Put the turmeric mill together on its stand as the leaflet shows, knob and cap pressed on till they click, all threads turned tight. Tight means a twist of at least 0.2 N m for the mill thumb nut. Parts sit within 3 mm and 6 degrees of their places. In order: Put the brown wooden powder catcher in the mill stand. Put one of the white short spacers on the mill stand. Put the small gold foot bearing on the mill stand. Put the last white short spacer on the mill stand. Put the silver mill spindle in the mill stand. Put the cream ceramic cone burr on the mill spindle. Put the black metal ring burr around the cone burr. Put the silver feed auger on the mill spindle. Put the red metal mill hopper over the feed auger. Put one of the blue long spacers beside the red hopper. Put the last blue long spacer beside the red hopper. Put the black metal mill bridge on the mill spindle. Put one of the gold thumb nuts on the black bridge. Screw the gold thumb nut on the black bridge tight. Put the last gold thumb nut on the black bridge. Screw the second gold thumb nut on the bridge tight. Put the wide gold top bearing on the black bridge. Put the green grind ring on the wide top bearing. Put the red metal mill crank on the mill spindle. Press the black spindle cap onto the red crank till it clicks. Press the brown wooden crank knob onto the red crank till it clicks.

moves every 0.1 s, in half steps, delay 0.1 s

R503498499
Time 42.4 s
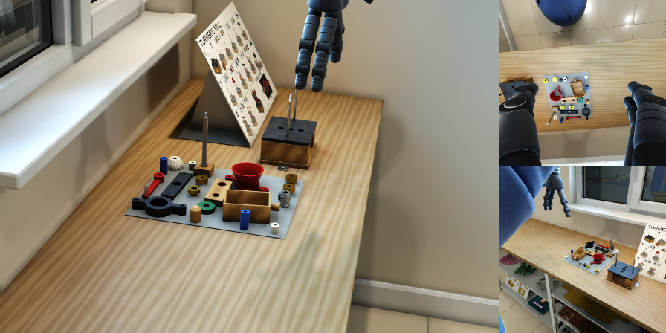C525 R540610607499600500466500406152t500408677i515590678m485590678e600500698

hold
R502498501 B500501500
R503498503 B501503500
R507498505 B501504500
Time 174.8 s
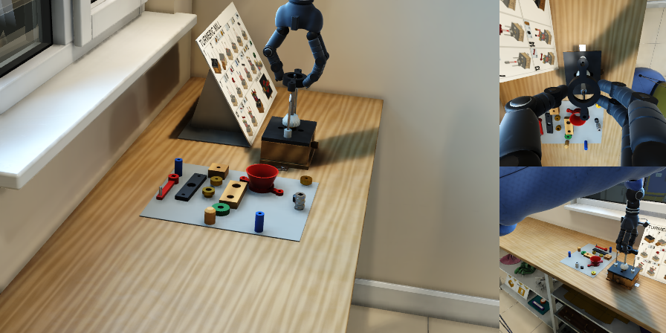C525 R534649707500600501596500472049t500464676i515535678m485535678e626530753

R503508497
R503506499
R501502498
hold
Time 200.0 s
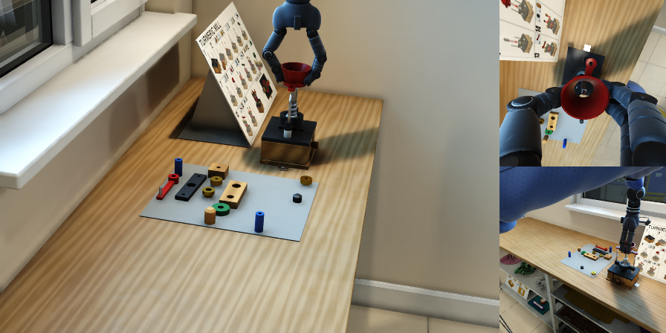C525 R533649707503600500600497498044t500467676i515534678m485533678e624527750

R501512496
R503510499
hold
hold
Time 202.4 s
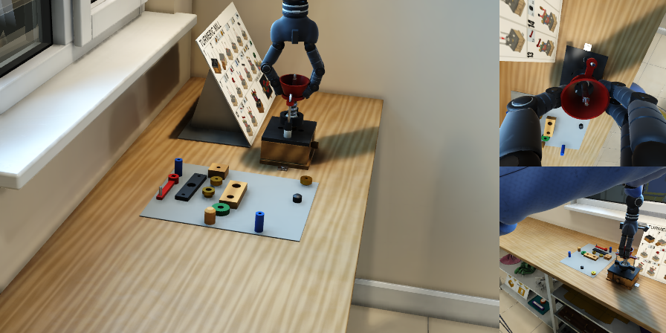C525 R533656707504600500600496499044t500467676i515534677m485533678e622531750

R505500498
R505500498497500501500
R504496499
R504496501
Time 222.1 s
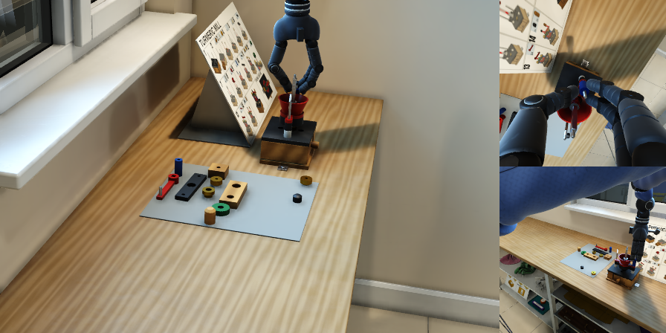C525 R536658720505600501599495515016t500480676i515518678m485518678e626530753

Rm500501500
hold
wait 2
R501484498
R501470496i500501500
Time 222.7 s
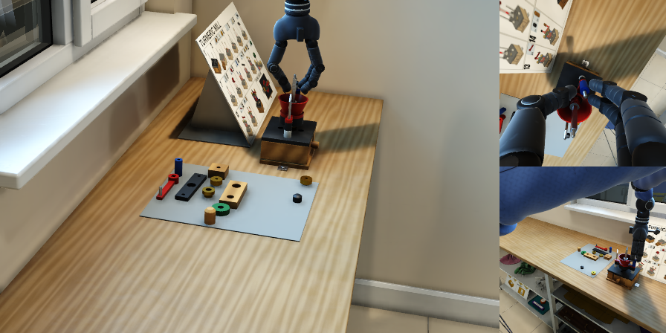C525 R536657720505600501599495515020t500478677i515520678m485521678e627529753

R498446493
R491428489t500499500e499466485
R471424475500506500500e481466474
R450436460500514500500e459476465
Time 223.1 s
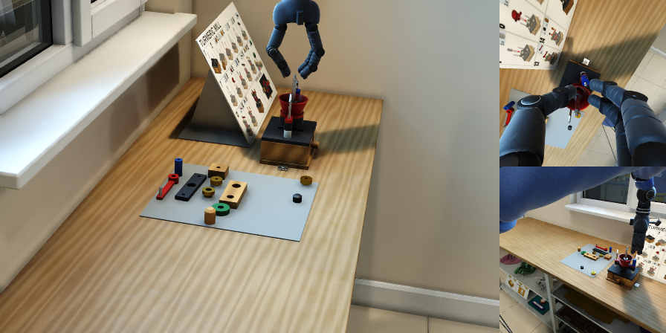C525 R533644717504600501599496513021t500478677i515521678m485521678e627523750

R431464449502522501500e437490455
R423490442502524501500
R422510439499524502500
R422516437499524504500
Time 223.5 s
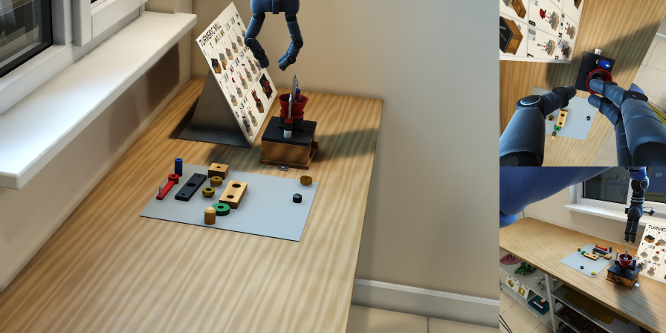C525 R517641706504600500600496496021t500477677i515521678m485521678e612522740

R425522440501524504500
R425528440501522503500
R425536440501522503500e426536445
R427540441501522504500
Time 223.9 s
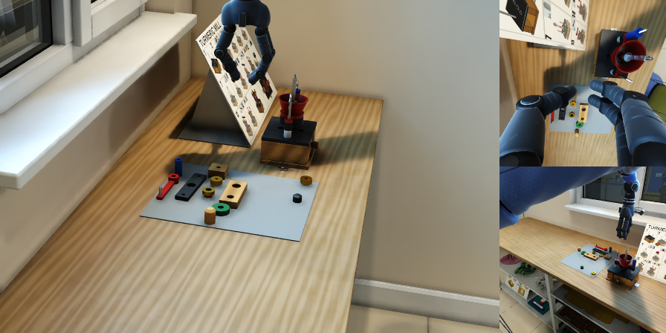C525 R500647693503600500598497479021t500477677i515521678m485521678e596529728

R429544444501522504500
R432548447501520504500
R434552447501520504500
R435554450501520503500
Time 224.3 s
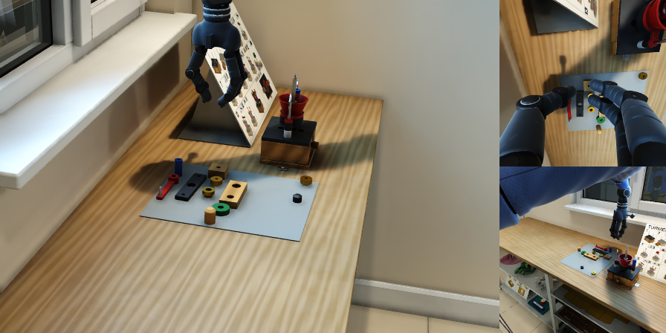C525 R485658682502600499593498464021t500477677i515521678m485521678e582539716

R435556450503520503500
R437556449502518505500
R445556456501516504500
R457552466501514504500
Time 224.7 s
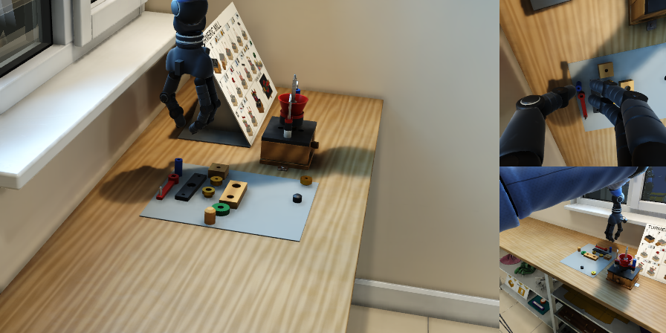C525 R471671671501600500587499452021t500477677i515521678m485521678e571551702

R475542481e474540464
R493528491501502503500e488522481
R501510498
R503502499
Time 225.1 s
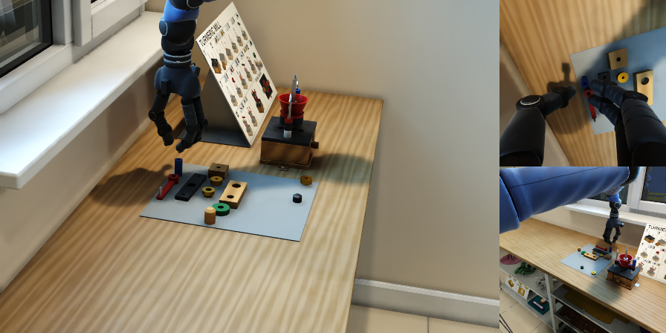C525 R467678669500600500586500448021t500477677i515521678m485521678e568556698

hold
hold
hold
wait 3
R503508499
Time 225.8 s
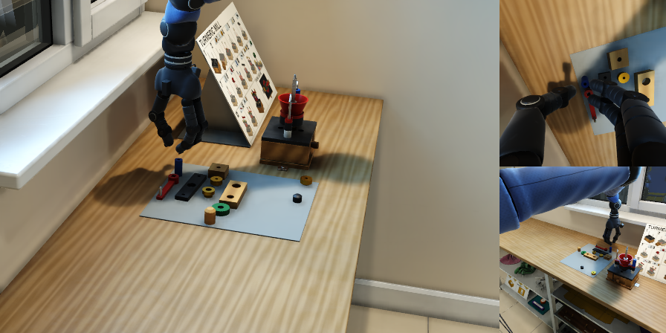C525 R467678669500600500586500449021t500477677i515521678m485521678e568556698

R504520499
R504532499
R503536499
R503534497
